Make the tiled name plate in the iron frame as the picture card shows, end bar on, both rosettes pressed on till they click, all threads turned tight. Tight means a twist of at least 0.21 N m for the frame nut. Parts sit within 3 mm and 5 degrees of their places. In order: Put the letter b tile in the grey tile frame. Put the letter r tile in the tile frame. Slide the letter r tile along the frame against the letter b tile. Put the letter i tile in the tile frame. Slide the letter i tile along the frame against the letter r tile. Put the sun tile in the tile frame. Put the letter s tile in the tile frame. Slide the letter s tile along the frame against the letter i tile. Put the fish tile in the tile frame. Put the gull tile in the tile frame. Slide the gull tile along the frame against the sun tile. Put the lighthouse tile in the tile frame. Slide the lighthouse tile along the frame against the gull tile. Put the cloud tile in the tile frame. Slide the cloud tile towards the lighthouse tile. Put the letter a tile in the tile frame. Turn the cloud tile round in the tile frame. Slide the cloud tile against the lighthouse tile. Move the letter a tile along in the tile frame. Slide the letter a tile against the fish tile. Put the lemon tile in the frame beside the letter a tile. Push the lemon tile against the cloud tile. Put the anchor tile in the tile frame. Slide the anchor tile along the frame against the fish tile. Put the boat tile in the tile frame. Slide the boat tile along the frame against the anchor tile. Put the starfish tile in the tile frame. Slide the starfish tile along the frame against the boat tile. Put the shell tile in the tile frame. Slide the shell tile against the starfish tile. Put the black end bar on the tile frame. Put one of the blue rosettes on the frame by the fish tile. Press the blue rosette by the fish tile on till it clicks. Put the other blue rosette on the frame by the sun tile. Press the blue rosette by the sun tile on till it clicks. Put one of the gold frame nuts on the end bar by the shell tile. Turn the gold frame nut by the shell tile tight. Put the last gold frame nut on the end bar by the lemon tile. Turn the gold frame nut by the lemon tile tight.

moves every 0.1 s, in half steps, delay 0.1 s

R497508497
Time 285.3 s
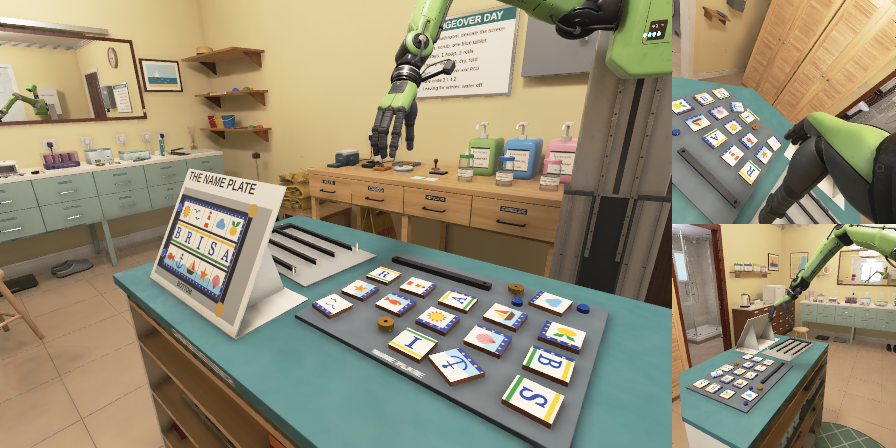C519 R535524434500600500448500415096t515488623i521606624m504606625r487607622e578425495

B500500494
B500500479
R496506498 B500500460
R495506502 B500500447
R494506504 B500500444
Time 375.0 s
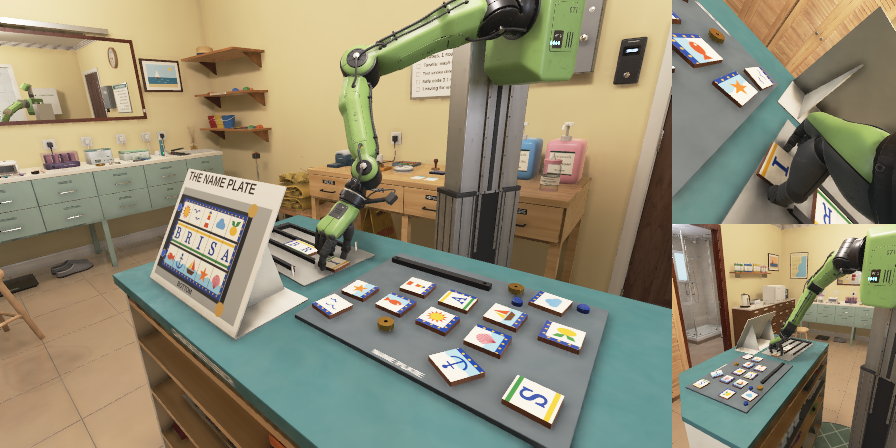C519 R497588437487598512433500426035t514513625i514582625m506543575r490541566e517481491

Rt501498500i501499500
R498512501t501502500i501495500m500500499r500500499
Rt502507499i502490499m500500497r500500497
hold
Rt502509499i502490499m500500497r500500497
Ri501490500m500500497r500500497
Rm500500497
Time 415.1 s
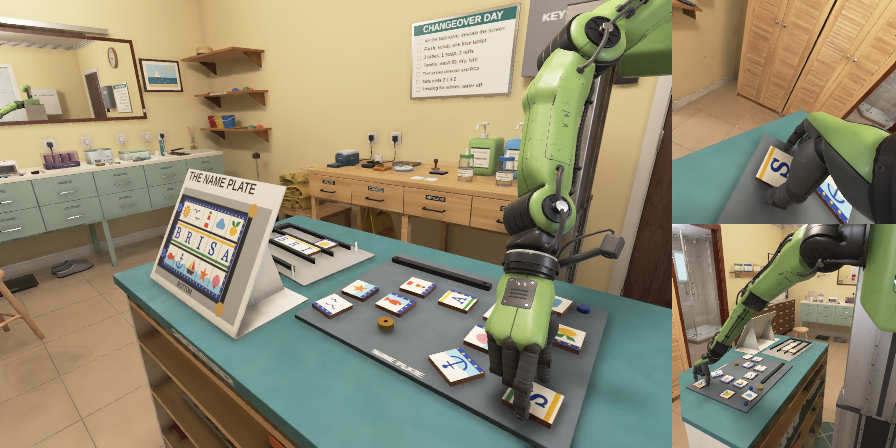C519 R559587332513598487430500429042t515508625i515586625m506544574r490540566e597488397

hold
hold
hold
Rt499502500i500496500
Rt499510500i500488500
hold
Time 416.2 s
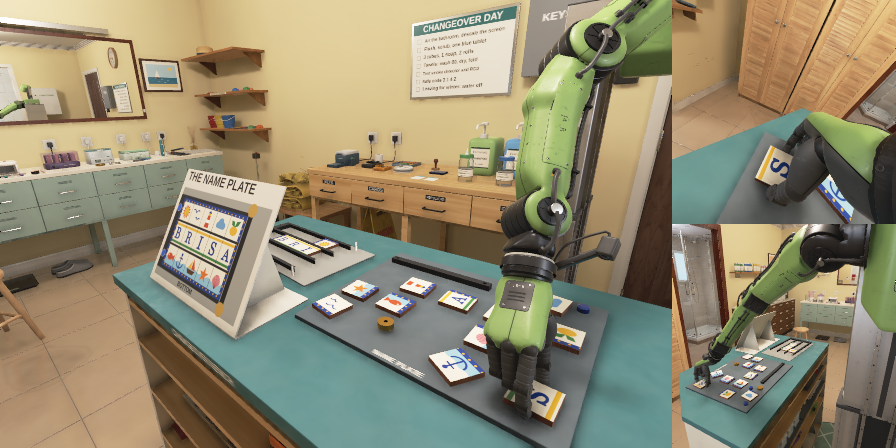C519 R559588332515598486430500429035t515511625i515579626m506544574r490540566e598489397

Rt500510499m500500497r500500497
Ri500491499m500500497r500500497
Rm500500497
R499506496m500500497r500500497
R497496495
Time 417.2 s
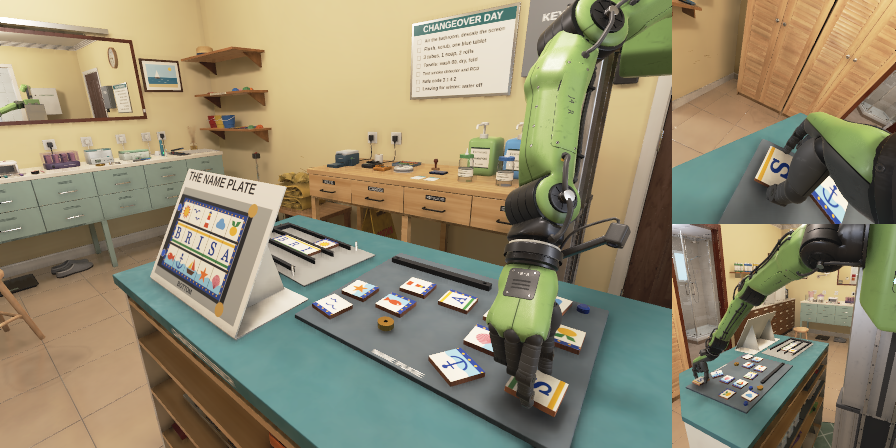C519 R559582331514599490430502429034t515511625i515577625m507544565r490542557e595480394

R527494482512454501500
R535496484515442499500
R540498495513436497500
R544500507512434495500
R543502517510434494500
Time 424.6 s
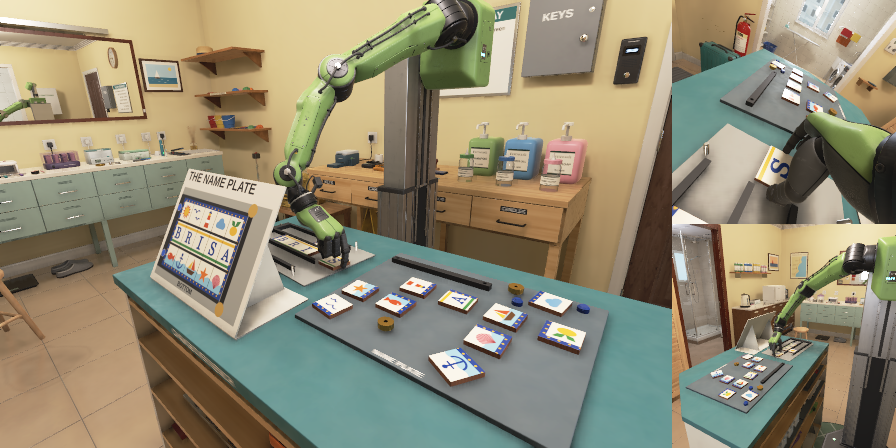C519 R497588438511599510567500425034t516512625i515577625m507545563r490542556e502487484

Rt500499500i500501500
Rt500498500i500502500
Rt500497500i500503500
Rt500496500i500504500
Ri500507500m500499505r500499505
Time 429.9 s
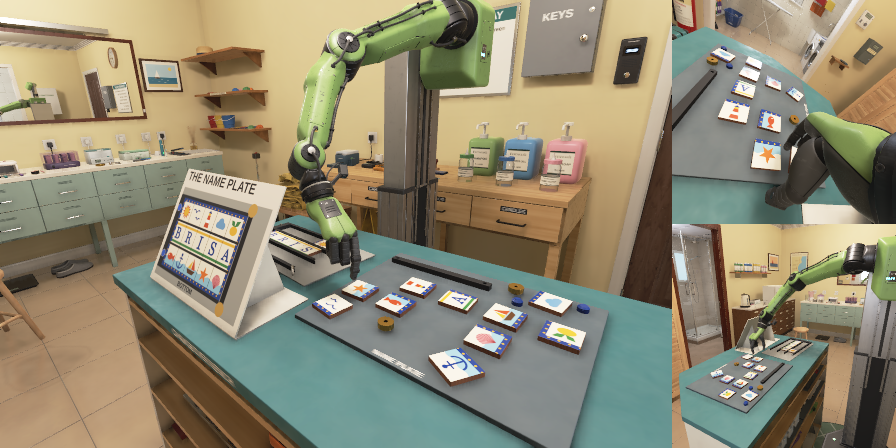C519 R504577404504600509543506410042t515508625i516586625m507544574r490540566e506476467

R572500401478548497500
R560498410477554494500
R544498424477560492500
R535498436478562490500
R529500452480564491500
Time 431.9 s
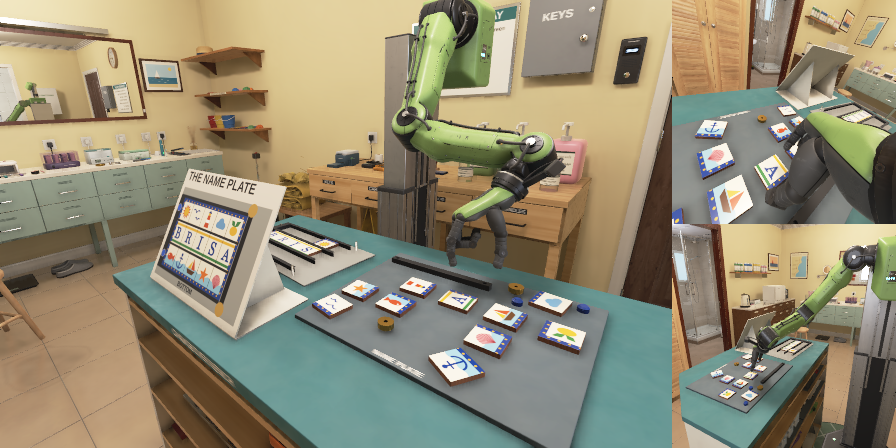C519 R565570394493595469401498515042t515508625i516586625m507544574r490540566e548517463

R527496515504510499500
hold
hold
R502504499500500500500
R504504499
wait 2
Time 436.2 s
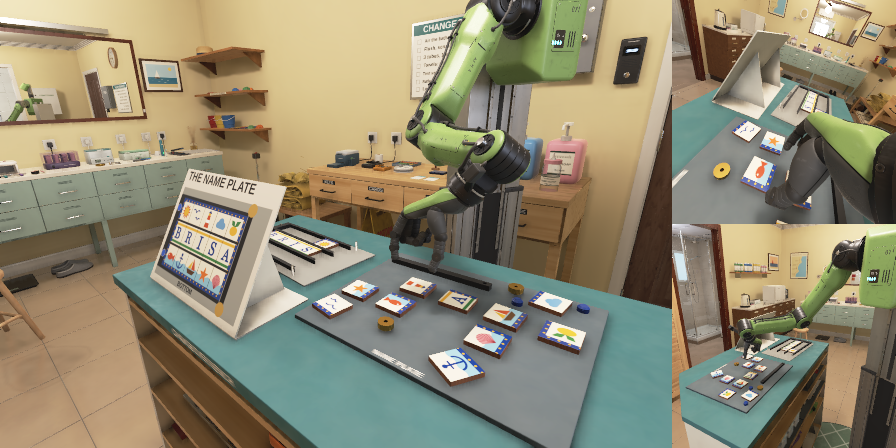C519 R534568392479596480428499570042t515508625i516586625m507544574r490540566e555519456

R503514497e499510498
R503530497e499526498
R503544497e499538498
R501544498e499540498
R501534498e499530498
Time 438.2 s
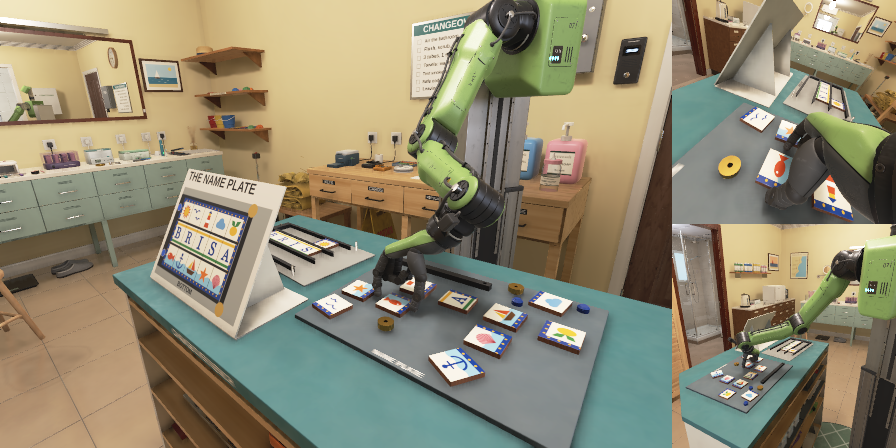C519 R526587389481596480428500569042t515508625i516586625m507544574r490540566e557526453

R501510498502500499500
hold
Ri499500500
hold
Rt499499500
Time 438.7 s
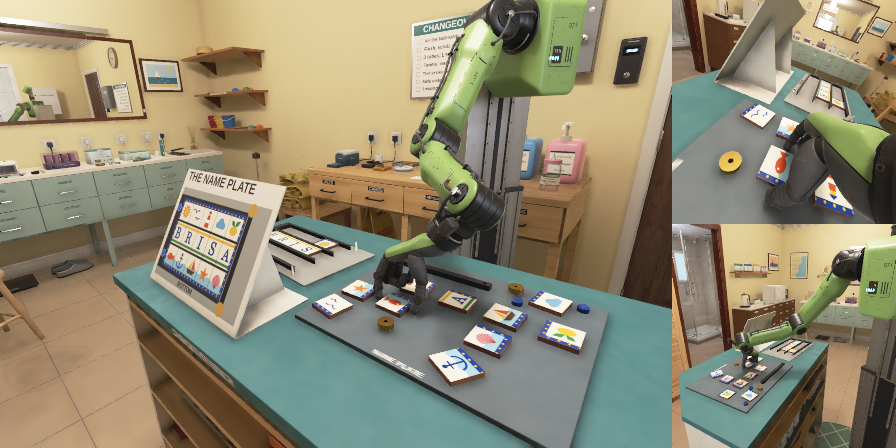C519 R527588389482597481428501569041t515509624i515586625m507544574r490540566e557526452

hold
Rt499503500i499496500
Rt500510500i500488500
Rt500503500i500496500m500500499
Rt500508500i501492500m500500497r500500497
Rt500509499i501492499
Rm500500497r500500497
Rt500510499i500492499m500500497r500500497
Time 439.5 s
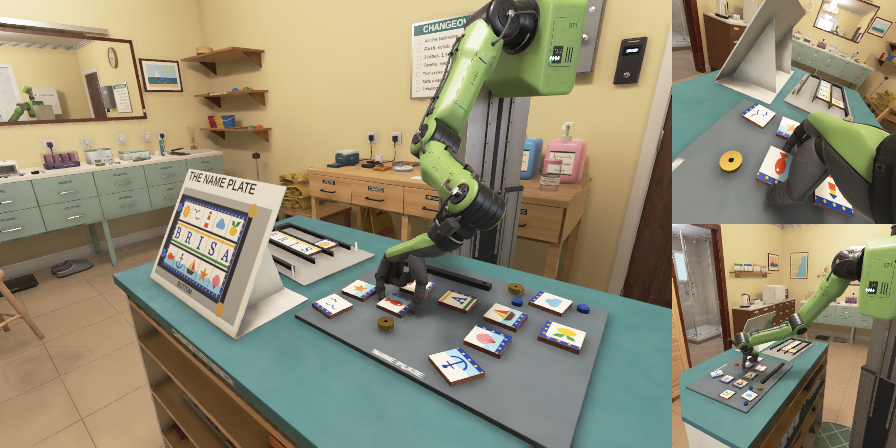C519 R527588389482597481428501569034t516512624i516579625m507544572r490540563e557526452

Rm500500497
Rt500510500m500500497r500500497
Ri500492500m500500497r500501497
hold
R497510503t500511499m500500497r500501497
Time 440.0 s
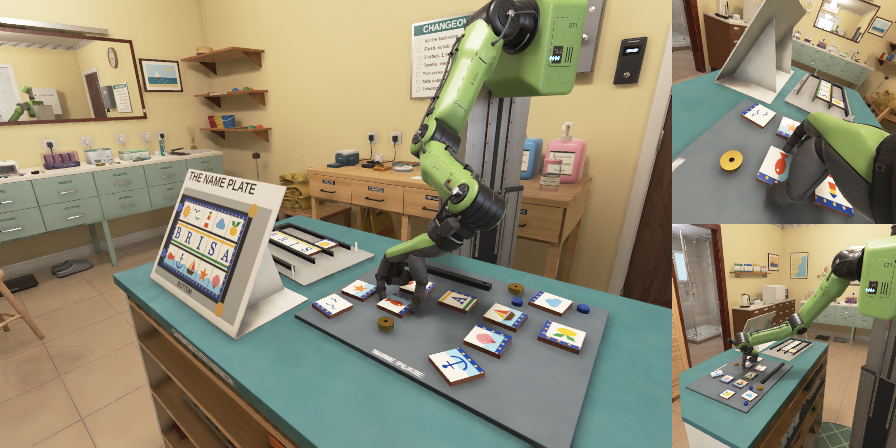C519 R527588389482596481428501569033t516513625i515579625m507544567r490541559e558526452

hold
R498510501m500500497r500501498
hold
hold
R498498501501500502500m500501499r500501500
R500484500501500504500
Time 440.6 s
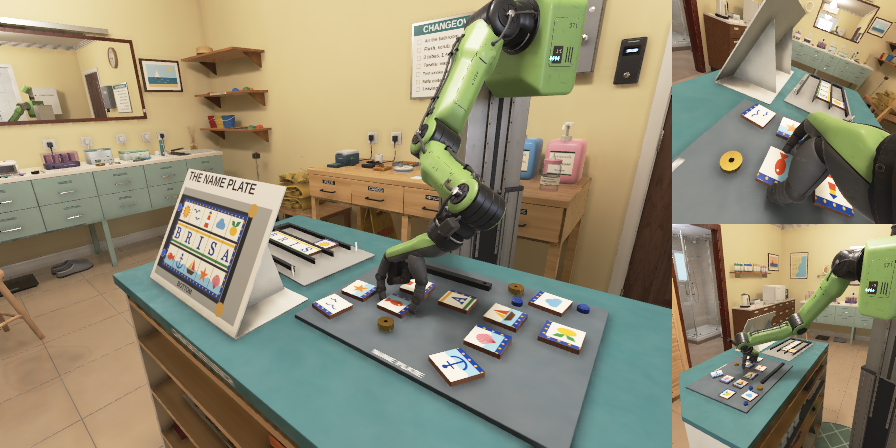C519 R527588389482597481428500569033t516513625i515578625m507544563r490542556e557526452

R498468499502500506500
R493464496500496506500
R469476489494486508500
R442488480491474511500
R413490470486460515500
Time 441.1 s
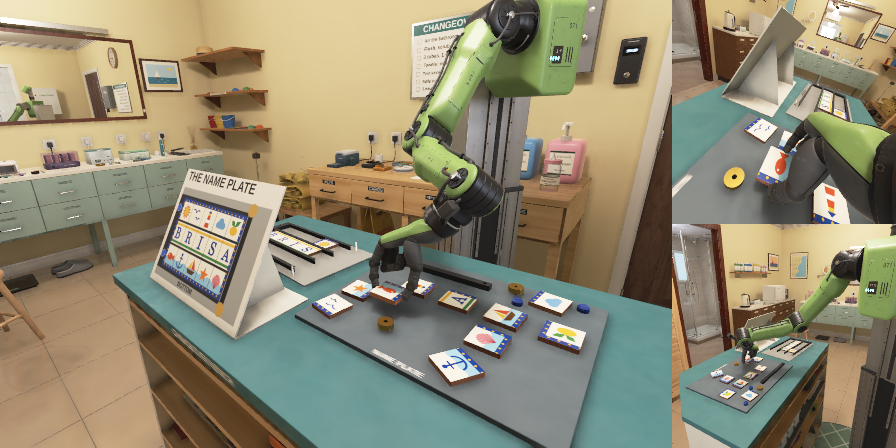C519 R522580388478595478423498564033t515514625i515579626m507545563r490543556e553525454

R402486465484448517500
R407486468487442519500
R420488472493438519500
R439492479497436518500
R454498487501436516500
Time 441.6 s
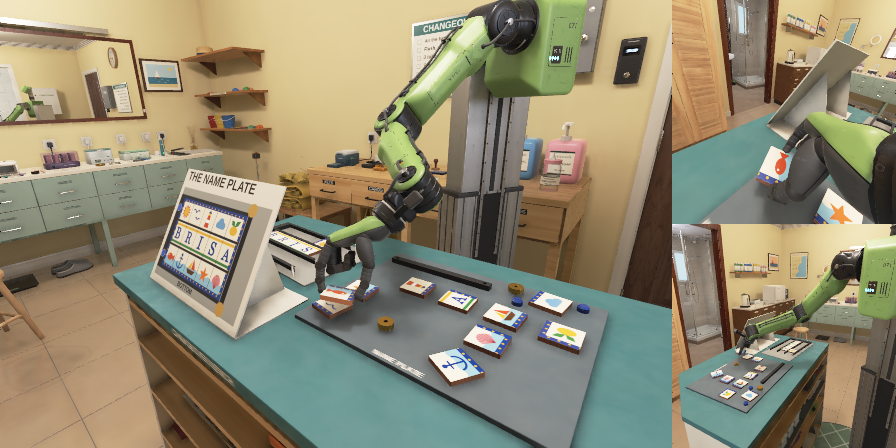C519 R499576380480589459403489522033t515514624i515579626m507545563r490543556e538516464

R471504494504436513500
R485506498505434511500
R502508501507434508500
R514510506508436506500
R528510508507436504500
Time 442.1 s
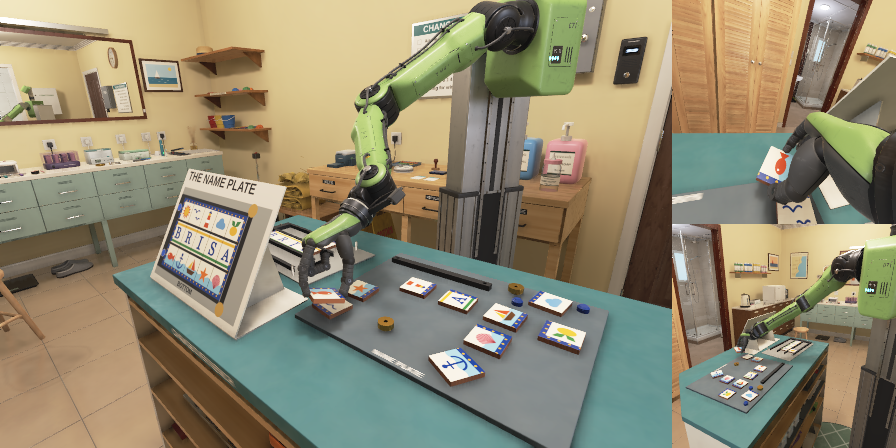C519 R494575379495590456407480470033t515514624i515579626m507545563r490543556e527504473

R537508512508436500500
R543506518508434498500
R547506523508434498500
R543506533510436497500
R538504541510436497500
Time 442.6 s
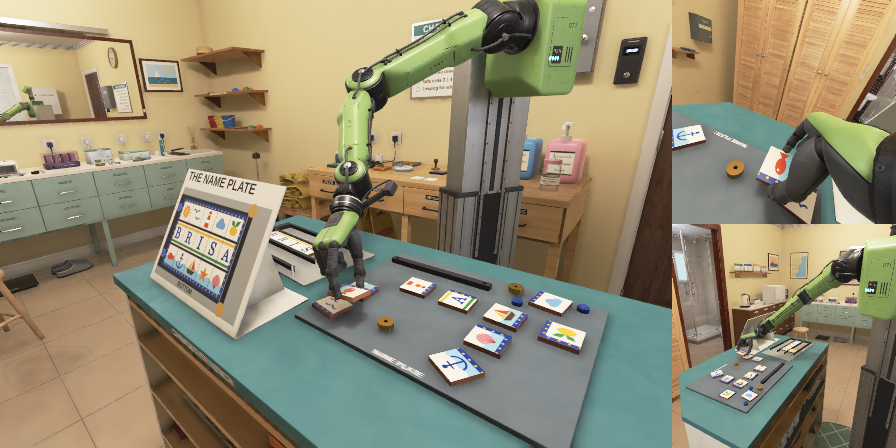C519 R505577384519593467443483419033t515514624i515579626m507545563r490543556e521494476

R522504552510438497500
R507502563510440499500
R486496569509444501500
R469486568509446503500
R453472567507450504500
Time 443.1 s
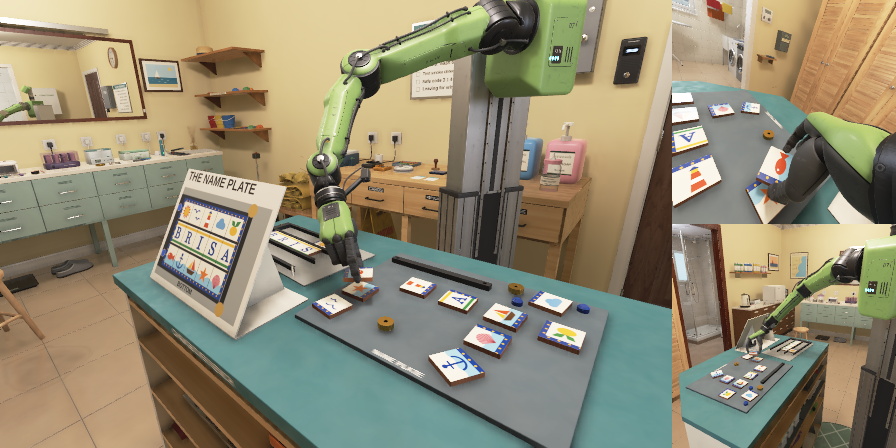C519 R508576401531594489492491401033t515514624i515579626m507545563r490543556e517485476

R445458561506450506500
R442444556502450508500
R442432549500450508500
R445420546500452506500
R449412545502452506500
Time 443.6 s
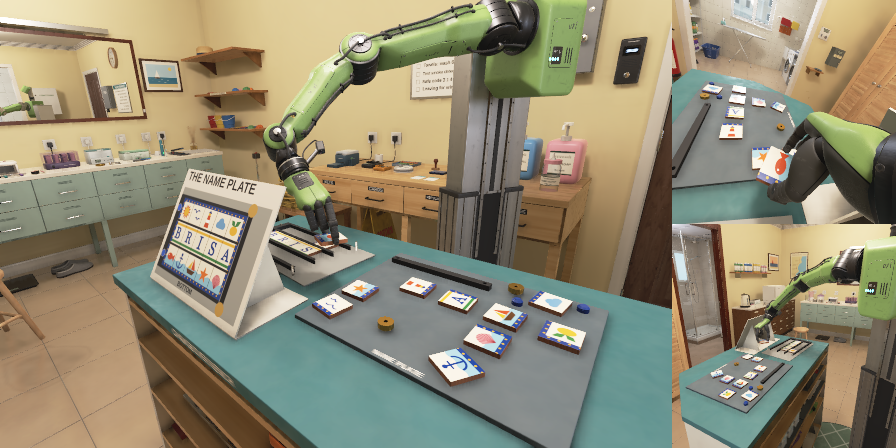C519 R494562416526596504537494407033t515514624i515579626m507545563r490543556e516477471

R455410543501454504500
R462412541501460504500
R472430532501470502500
R484454522501480502500
R493478511500490500500
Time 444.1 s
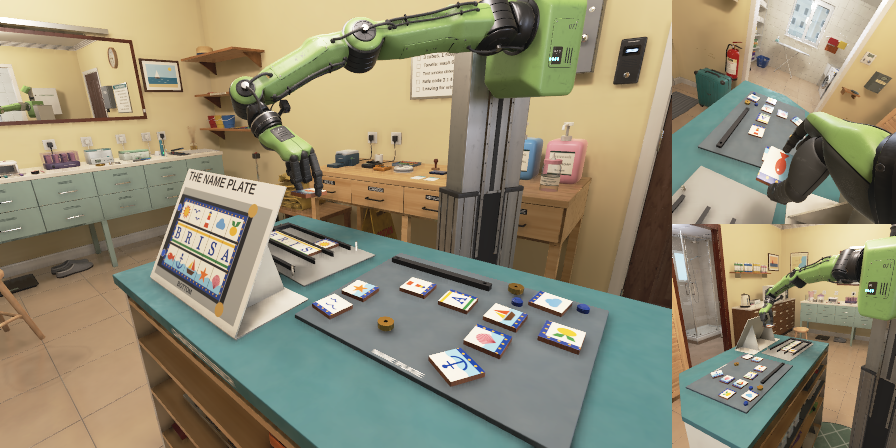C519 R485541427520597512566496425033t515514624i515579626m507545563r490543556e516471465

hold
hold
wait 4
R496502501
R494500502
hold
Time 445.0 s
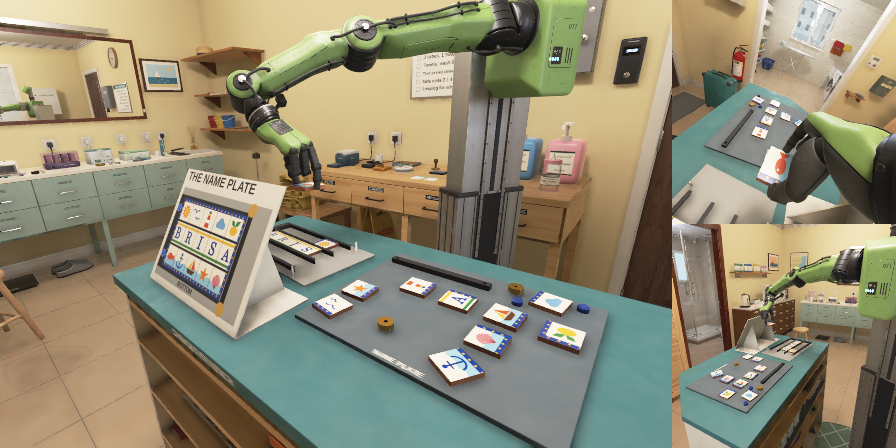C519 R484538428520597513568496427033t515514624i515579626m507545563r490543556e516471465

R498502501
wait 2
R498506499
R498512499e501506498
R498526499e501520498
R498538499e501534498
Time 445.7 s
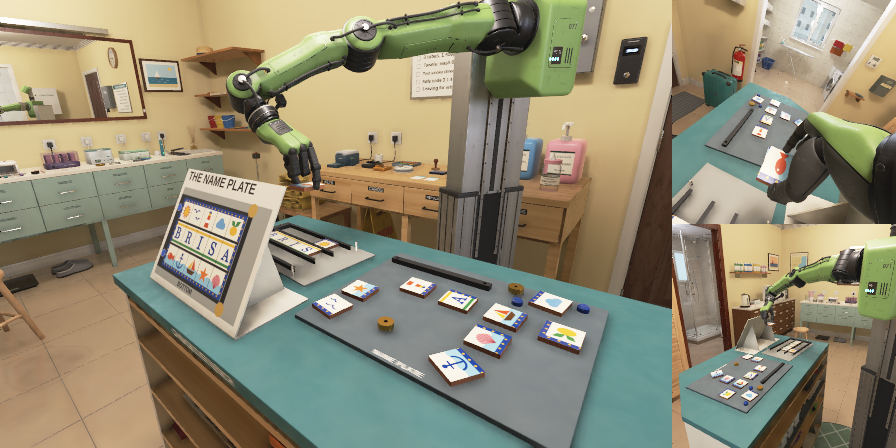C519 R484539428519597513568496427033t515514624i515579626m507545563r490543556e516471465

R498550499e499542498
R498560499e500546500
R498562499e500548500
R498554499e499546498
R495550497e501544498
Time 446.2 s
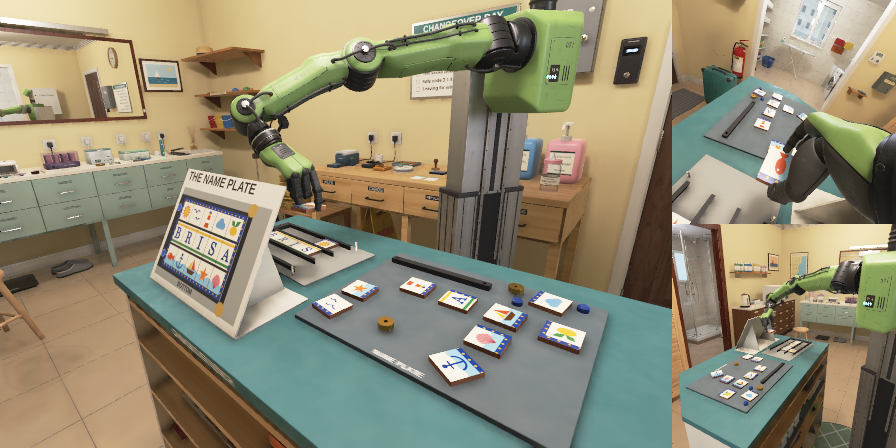C519 R484552428519597513568496426033t515514624i515579626m507545563r490543556e516482465

R495548497e501544498
R495550497e501544498
R498550499e501544498
R498552499e501544498
R498550499e501544498
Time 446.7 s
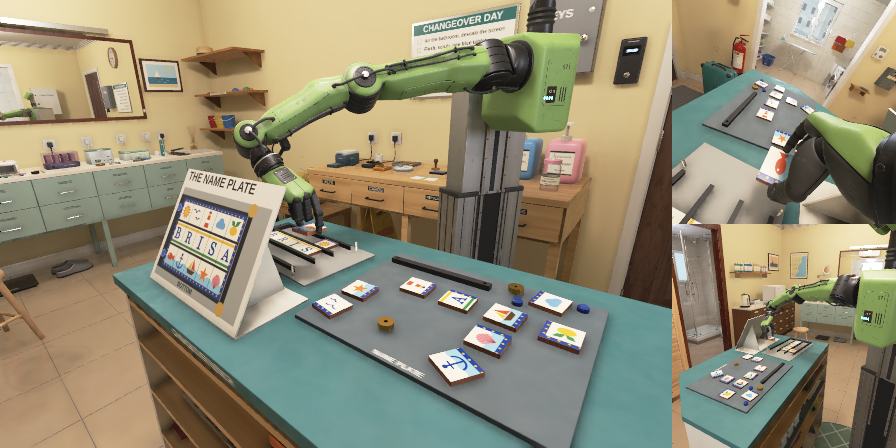C519 R484564428519597513568497426033t515514624i515579626m507545563r490543556e516495465

R496550499e501544498
R495544497e501544496
R495532497e501538496
R498518499
hold
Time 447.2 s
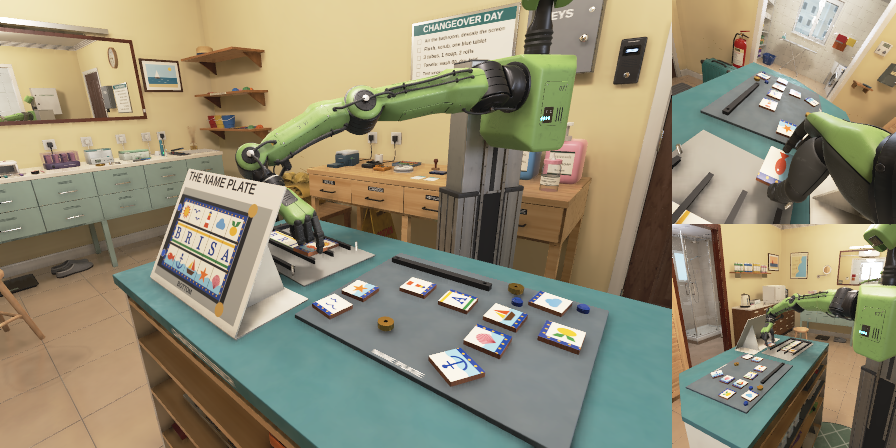C519 R484575428519597513568496426033t515514624i515579626m507545563r490543556e516507465

R500504500
hold
hold
R498508499
R502524499503500503500
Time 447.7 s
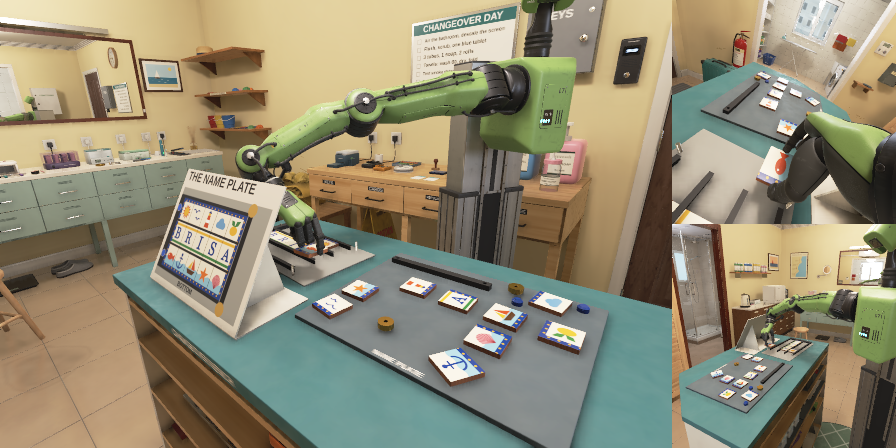C519 R484575428519597513568496427033t515514624i515579626m507545563r490543556e516507465

R505542503504502505500
R505548503502502506500
R502544501500502506500
R500536500497500505500
R499530498495500506500
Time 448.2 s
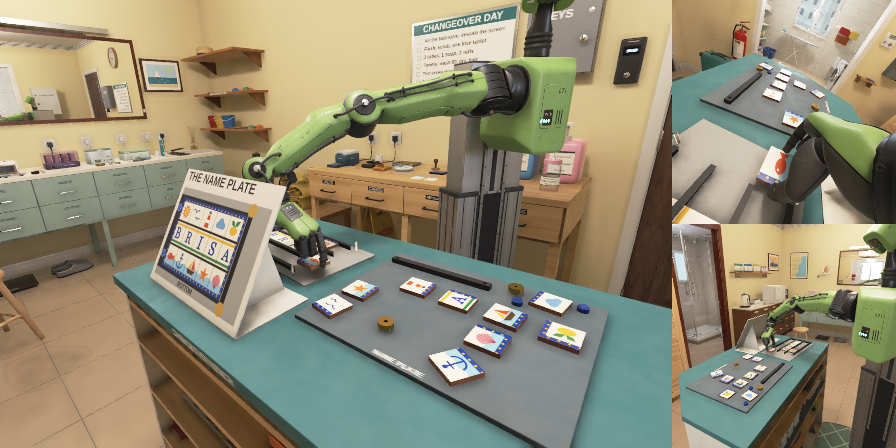C519 R485584429516598514567500426033t515514624i515579626m507545563r490543556e516508466

R498522499495500504500
R497514497497500503500
R498510499
hold
R496504499
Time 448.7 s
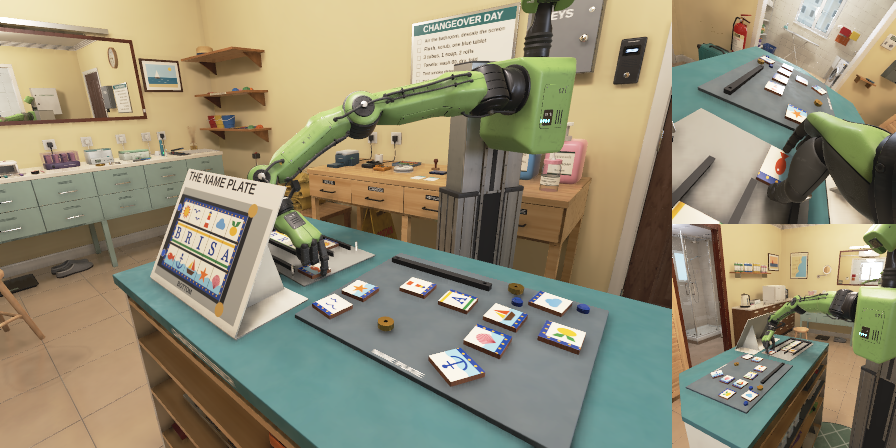C519 R485588429513598511567500426033t515514624i515579626m507545563r490543556e516509468

hold
hold
Rt499510499i501491499
hold
hold
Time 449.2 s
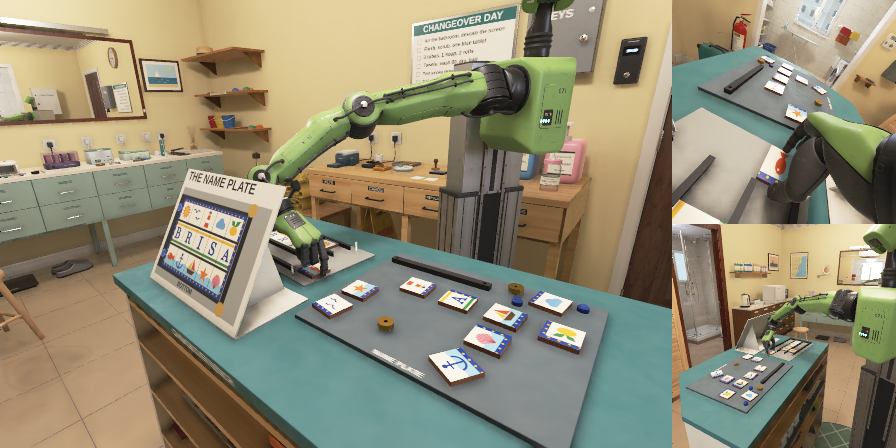C519 R485588429513599511567500426033t515514624i515579626m507545563r490543556e516509468

Rt500505500i500495500
Rt501500500i499500500
Rt501498500i500501500
Rt501497500i500503500
Rt500496500i500504500
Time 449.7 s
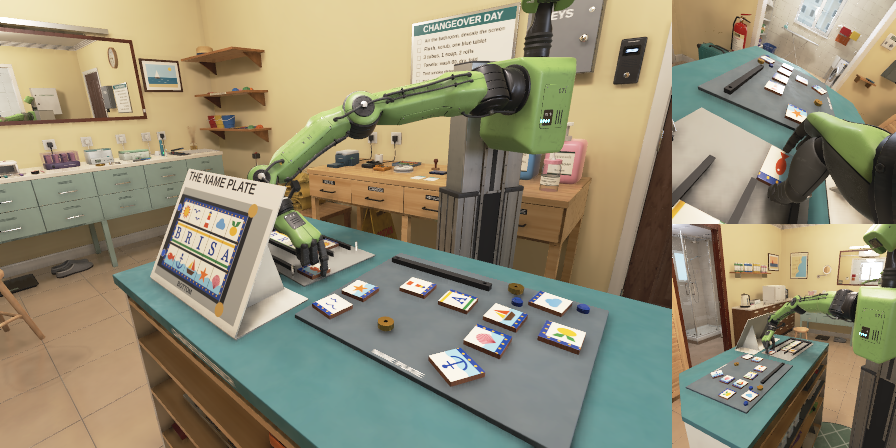C519 R485588429513599511567500426035t514512625i514581626m507545563r490543556e516509468

Rt500495500i500505500m500499503r500499502
Rt500497500m500499507r500499505
Rm500498507r500499505
R498504499504504499500m500499507r500499506
R498500499512510498500m500500505r500499505
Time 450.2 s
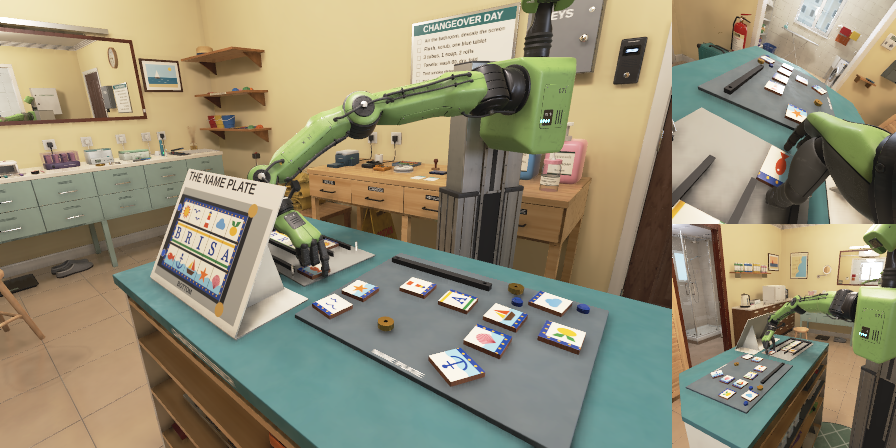C519 R485588429513599511567500426042t515508625i515586626m507543569r490542560e516509468

R498498501520518496500r500499504
R498500501523524493500m500501502r500499502
R499502502521526494500
R495502506517524495500
R493500511511520496500
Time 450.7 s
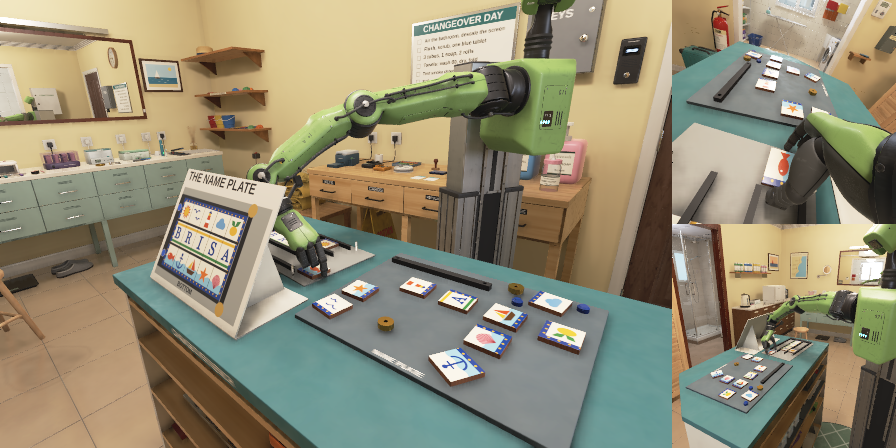C519 R486587430520595524554510417042t515508625i515586626m507544574r490540566e516508466

R488502516508516498500
R486502515504510499500
R487504512
R490504507
hold
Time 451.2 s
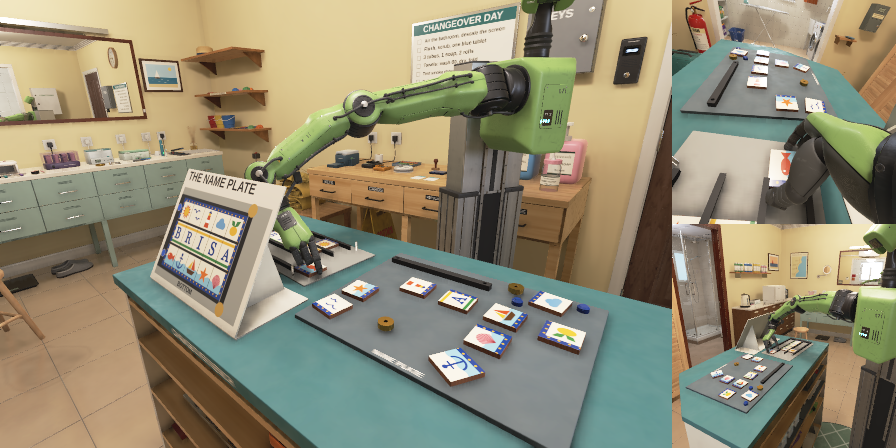C519 R484587434525593527544514411042t515508625i515586626m507544574r490540566e515508468

R496504499500500500500
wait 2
R498504499
R496504501
R486504510499500502500
R475504522495500506500
R462504539493498511500
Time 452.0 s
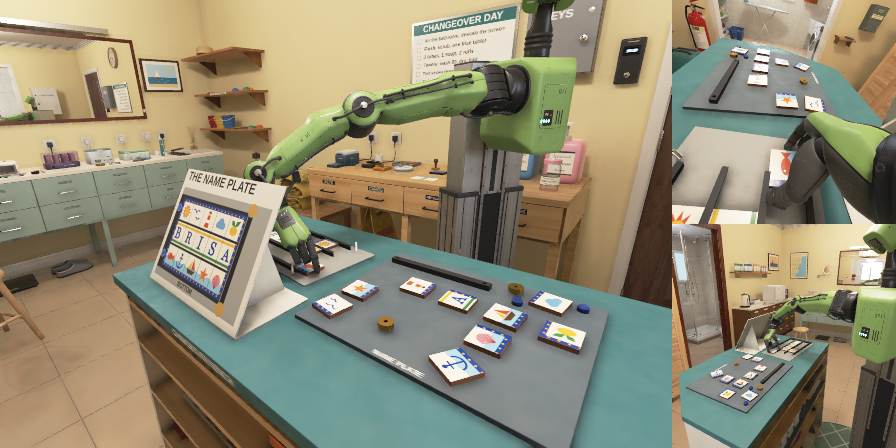C519 R482587436523594526544514411042t515508625i515586626m507544574r490540566e515508468

R453504550491496513500
R449502558491492517500
R452502555489488518500
R460502541490488516500
R473496527493490511500
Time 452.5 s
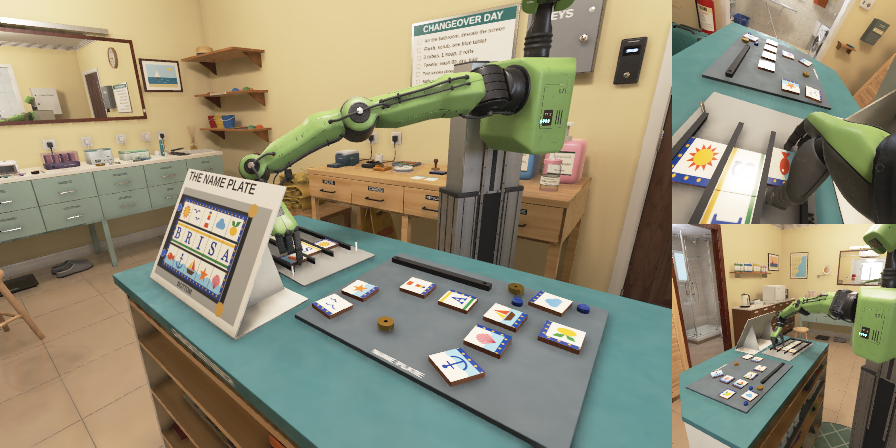C519 R470587448509598519548512413042t515508625i515586626m507544574r490540566e515512475

R487480512494492502500
R496464501496496495500
R505464488495498491500
R513476475495500489500
R530494447489502485500
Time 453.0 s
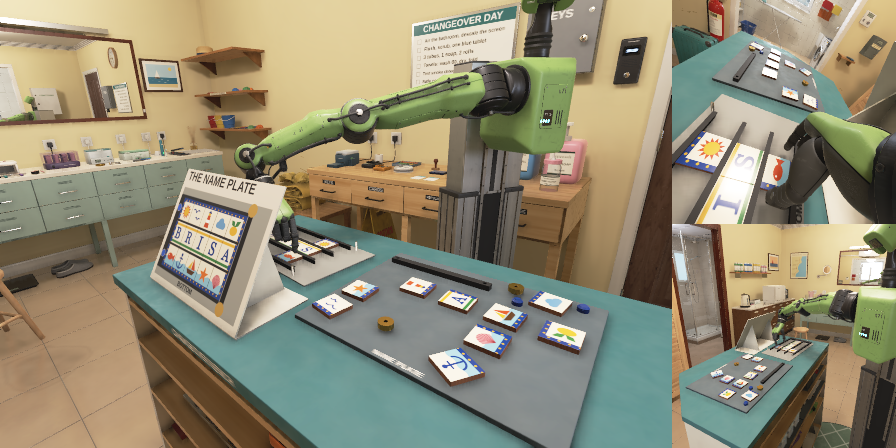C519 R469580449510599514552507415042t515508625i515586626m507544574r490540566e515513476

R546502417483504478500
R558502394477504474500
R565498386475504472500
R570492380474504470500
R571490382474506470500
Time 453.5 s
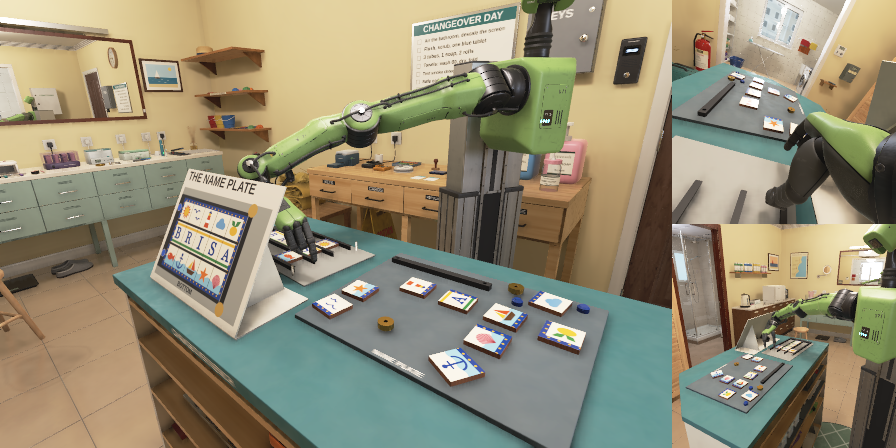C519 R484579425530595497548482414042t515508625i515586626m507544574r490540566e516514471

R571490382475508472500
R572490382475510472500
R572492380475514472500
R569494378475520474500
R559492373476526476500
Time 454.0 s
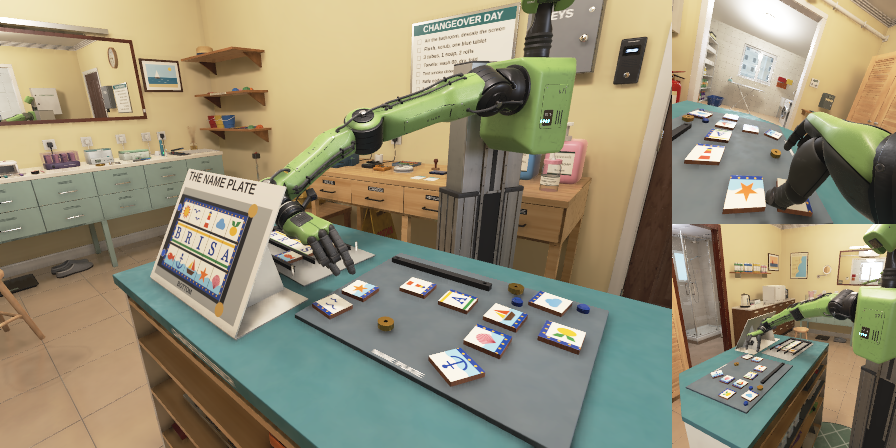C519 R504575394551582474533454418042t515508625i515586626m507544574r490540566e518518466

R550488370479532479500
R532478365480540483500
R511470365483546484500
R483462369485554484500
R459456379487560485500
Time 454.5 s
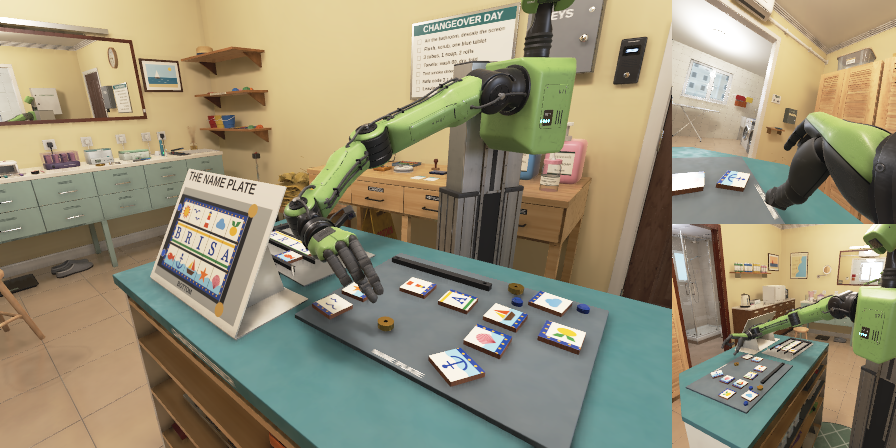C519 R513567360550566445498437422042t515508625i515586626m507544574r490540566e522526462

R437456396491564486500
R421462413495566485500
R413474435499568482500
R410486452502568480500
R413500470508568477500
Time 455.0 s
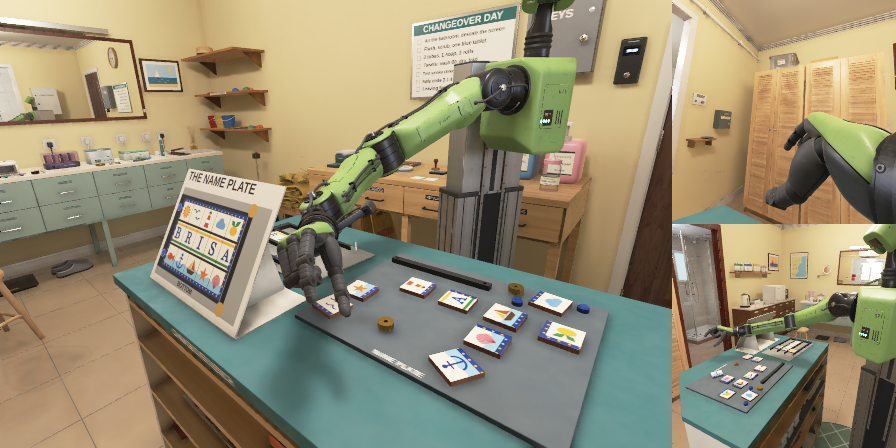C519 R495556337521558421449438441042t515508625i515586626m507544574r490540566e527531454

R418512485509566476500
R429526499513564473500
R438536509515564473500
R451542519518562469500
R462544526520560469500
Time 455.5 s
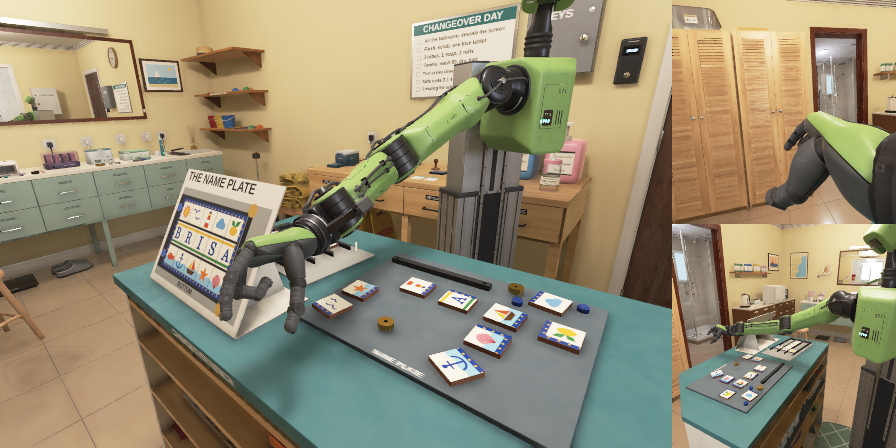C519 R475560336491564424412459475042t515508625i515586626m507544574r490540566e533533445

R474546537522558468500
R486544544523556466500
R497540551525554465500
R507538558527552465500
R520534565531552463500
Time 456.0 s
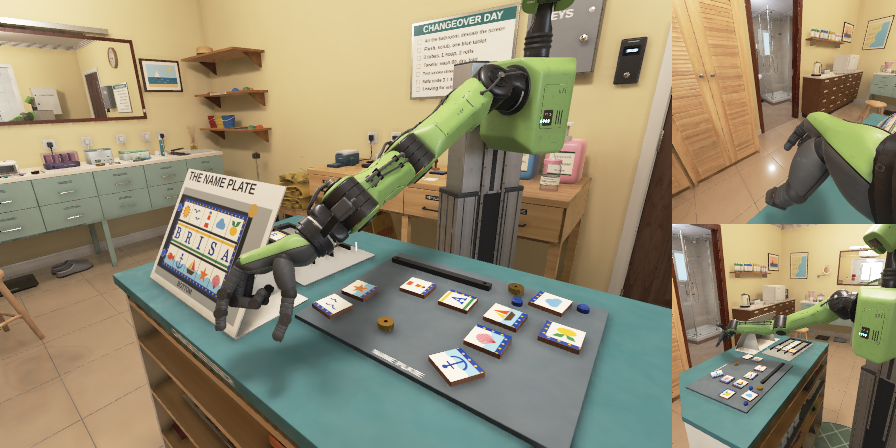C519 R470571347481582446402489517042t515508625i515586626m507544574r490540566e539532435

R529532573532550461500
R542528577532548461500
R553524578534546462500
R566518580536544462500
R575512582540542460500
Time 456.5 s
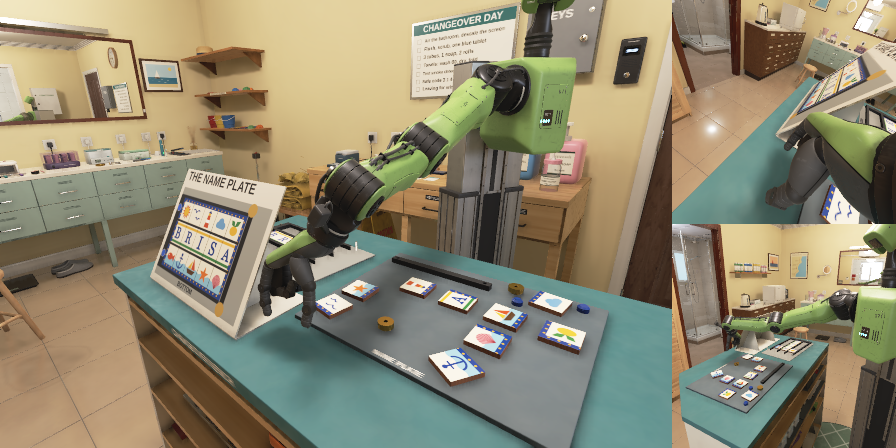C519 R481578367494597477418509557042t515508625i515586626m507544574r490540566e544526428

R582504577540538460500
R582496569539534463500
R566492553531524472500
R546494534521516481500
R522498518511508488500
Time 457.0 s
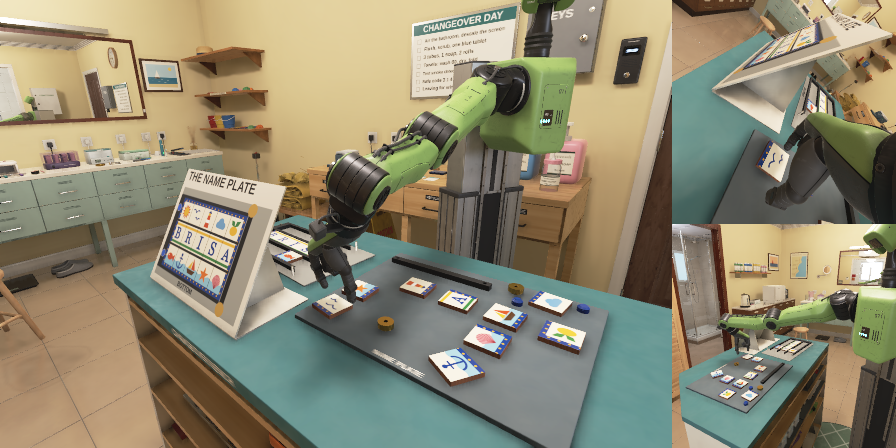C519 R500577384520598505441508580042t515508625i515586626m507544574r490540566e547521423

R509500508
hold
hold
hold
R488516508502496506500
R477530515504492511500
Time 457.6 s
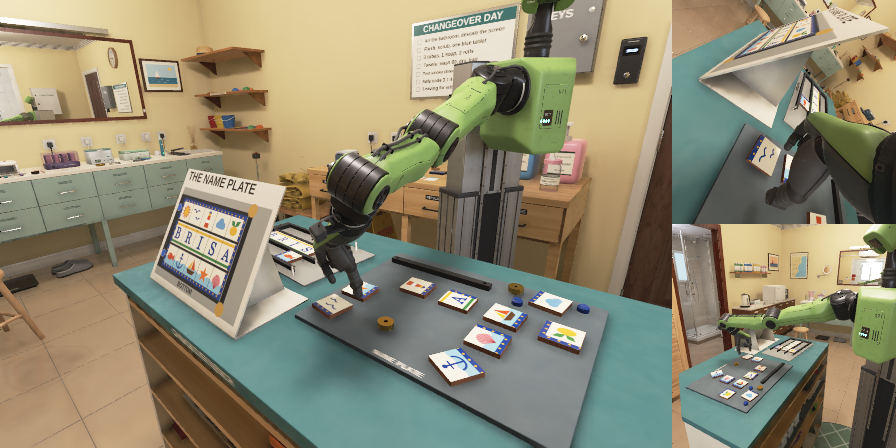C519 R502577386524597507443508582042t515508625i515586626m507544574r490540566e547520422

R472538517504492513500
R477536513504492511500
R486532509500496508500
R495530504499498504500
R500524500499500502500
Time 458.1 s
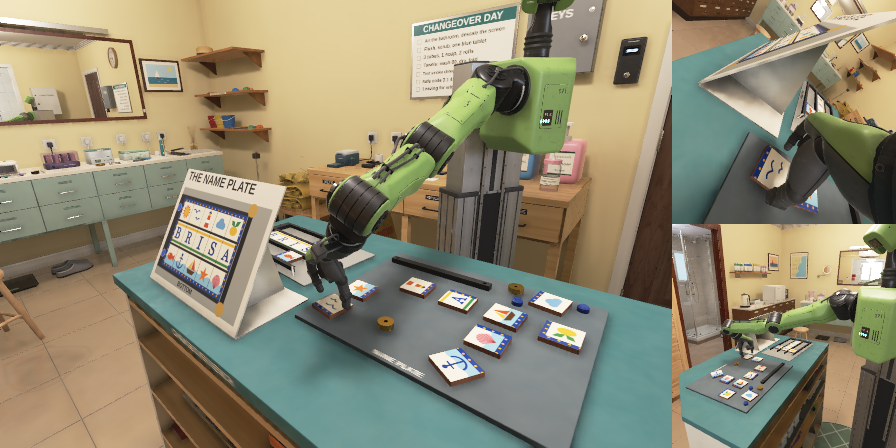C519 R496585390514598511438500579042t515508625i515586626m507544574r490540566e547526425

R501518498
R499510498
hold
hold
Rt500508500i500493500
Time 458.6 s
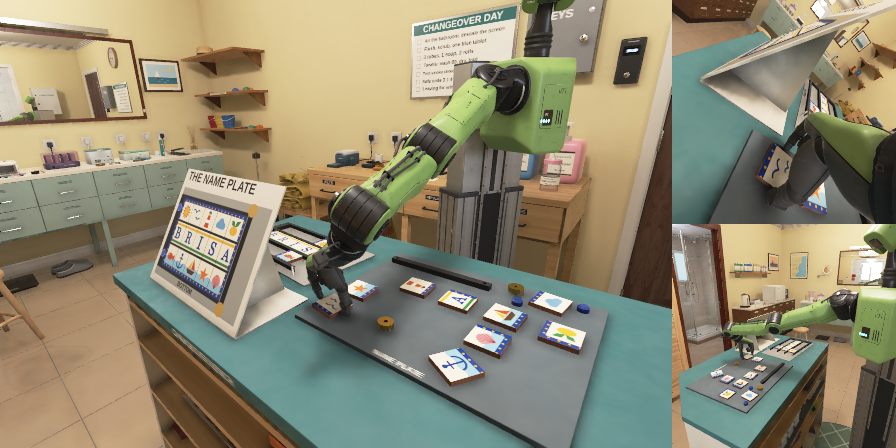C519 R496588390513599510438500579042t514508624i515586626m507544574r490540566e547526425

Rt501511500i501490500
Ri500490500
Rt501500500i501500500
Rt501502500i500496500m500500499r500500499
Rt502503500i501495500m500500497r500500497
Rt501503500
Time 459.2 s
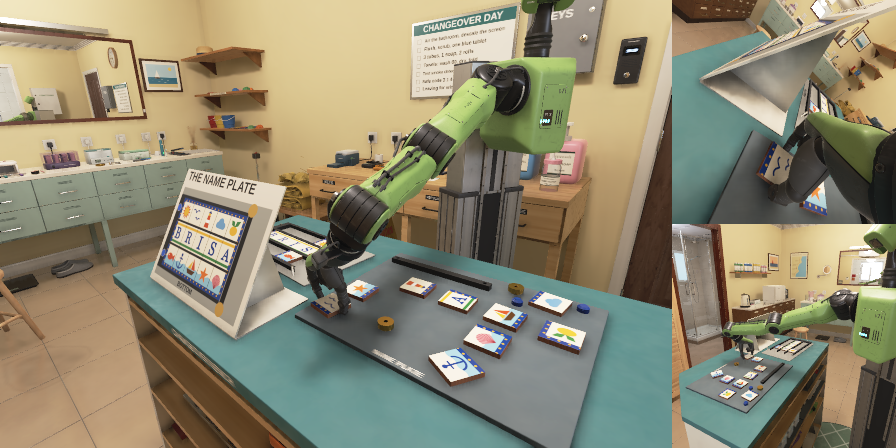C519 R496588390513599510438500579036t514513624i515583626m507544573r490540565e547526425

Rm500500497r500500497
Rm500500497r500500497
Rm500500497
Rm500500497r500501498
hold
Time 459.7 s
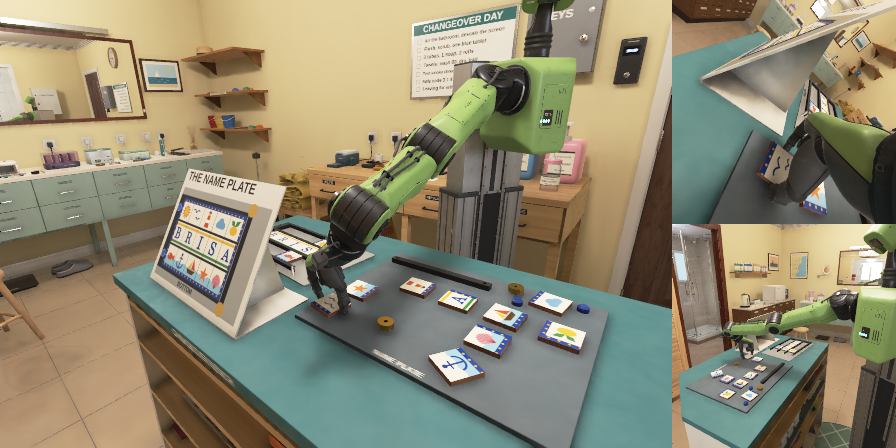C519 R496588390513599510438500579035t514513625i515583626m507544568r490541560e547526425

Rm500500498r500501498
hold
hold
R501506498
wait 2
R501490498
R501476498502500501500
R499466498502500501500t501507499i500492499r500501500
R500468500502500499500t501509499i500491499m500501498r500501499
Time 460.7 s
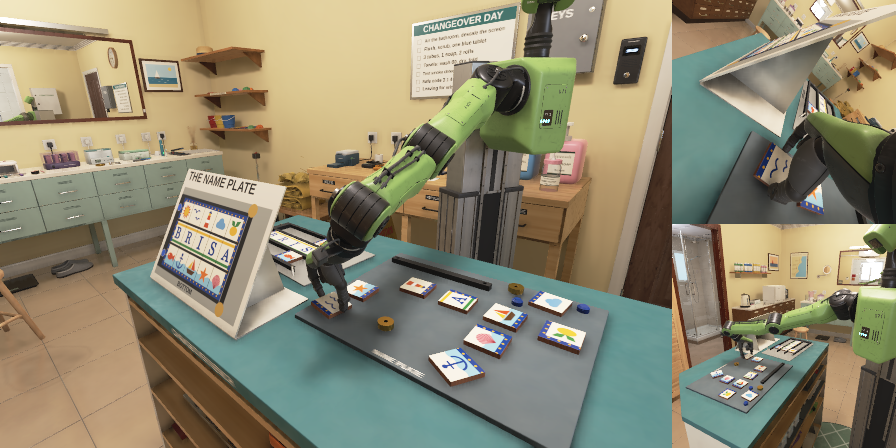C519 R496585390513599511438499579032t515515624i516579626m507544566r490541558e547527425

R500480500t500509499i500491499r500501498
R500492500t500499500i500499500m500499509r500498508
Ri499503501m500498508r500497507
R500502500t500496501m500499508r500498507
R500502500t500498501i500503500r500500503
